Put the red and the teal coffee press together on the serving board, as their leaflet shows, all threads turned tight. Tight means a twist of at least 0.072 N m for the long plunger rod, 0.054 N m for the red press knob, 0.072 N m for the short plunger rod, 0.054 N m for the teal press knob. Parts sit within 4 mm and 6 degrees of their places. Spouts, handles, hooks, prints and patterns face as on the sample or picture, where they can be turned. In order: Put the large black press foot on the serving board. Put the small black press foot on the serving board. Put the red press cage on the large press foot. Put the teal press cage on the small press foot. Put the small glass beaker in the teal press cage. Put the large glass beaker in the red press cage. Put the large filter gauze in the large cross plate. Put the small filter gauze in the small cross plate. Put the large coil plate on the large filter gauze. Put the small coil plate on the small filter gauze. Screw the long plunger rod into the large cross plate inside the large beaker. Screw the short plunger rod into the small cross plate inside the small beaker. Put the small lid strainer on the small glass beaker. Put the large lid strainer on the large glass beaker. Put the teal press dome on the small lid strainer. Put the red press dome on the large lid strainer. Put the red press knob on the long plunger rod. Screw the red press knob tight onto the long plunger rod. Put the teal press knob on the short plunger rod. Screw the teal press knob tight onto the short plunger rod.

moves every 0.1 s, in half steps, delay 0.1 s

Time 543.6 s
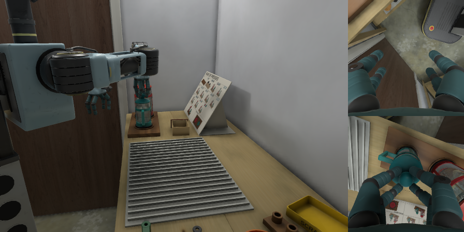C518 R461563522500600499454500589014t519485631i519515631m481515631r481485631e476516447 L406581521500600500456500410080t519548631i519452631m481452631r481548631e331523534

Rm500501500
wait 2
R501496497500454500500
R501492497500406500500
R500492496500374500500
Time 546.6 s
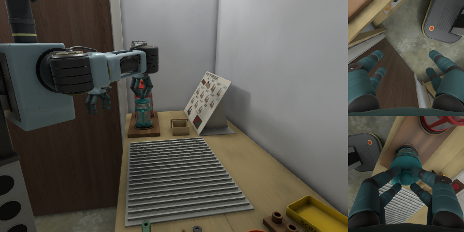C518 R461562522500600500567500574017t519484631i519517631m481516631r481483631e476514447 L406581521500600500456500410080t519548631i519452631m481452631r481548631e331523534

R501498497500368500500
R500498496500406500500
R500498496
hold
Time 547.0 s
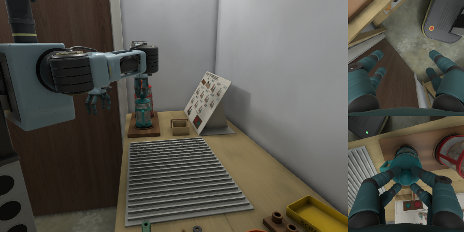C518 R461562522500600500498500600017t519484631i519517631m481516631r481483631e476514447 L406581521500600500456500410080t519548631i519452631m481452631r481548631e331523534

hold
hold
Rt500505500i500494500m500495500r500506500
hold
Rt500505500i500494500m500495500r500506500
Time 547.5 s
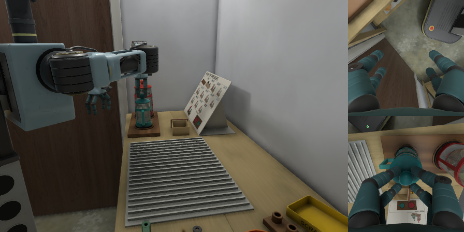C518 R461562522500600500491500600014t519485631i519516632m481515631r481484632e476514447 L406581521500600500456500410080t519548631i519452631m481452631r481548631e331523534

Rt500505500i500494500m500495500r500506500
Rt500505500i500494500m500495500r500506500
Rt500505500i500494499m500495500r500506499
Rt500505500i500499499m500495500r500501499
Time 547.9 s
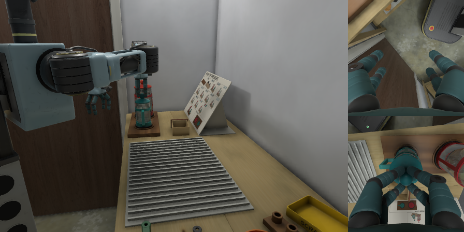C518 R461562522500600500491500600001t519491631i519509632m481510631r481491632e476514447 L406581521500600500456500410080t519548631i519452631m481452631r481548631e331523534

Rt500510495i500483492m500485493r500517492
Rt500519489i500469481m500471482r500531481
Rt500525483i500460470m500463471r500539471
hold
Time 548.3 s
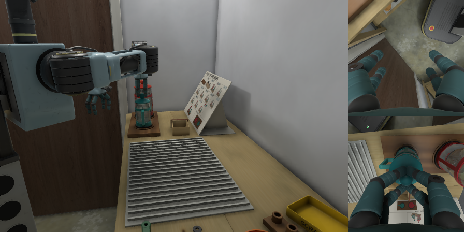C518 R461562522500600500491500600000t519495630i519506631m481506631r481495631e476514447 L406581521500600500456500410080t519548631i519452631m481452631r481548631e331523534

hold
Ri500463471
hold
hold
R501504497
